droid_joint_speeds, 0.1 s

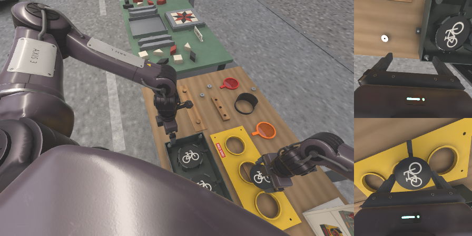R joints 75 50 -105 106 -66 -17 23, 396 -212 91, 0 0 -100, -86 -52 0, 99. L joints 96 50 -123 117 -62 -10 -72, 379 212 139, 0 -1 -100, -71 -71 0, 110. Torso joints 847. Base. Camera 117 34 743, 47 25 -85, 47 -88 0

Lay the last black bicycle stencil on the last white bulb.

[0.09, -0.47, -0.07, 0.38, -0.21, -0.16, -0.86, 0.16, 0.00, 0.01, 0.00, 0.00, 0.01, 0.00, -0.01, 0.00, 0.000, 0.000, 0.000, 0.00]
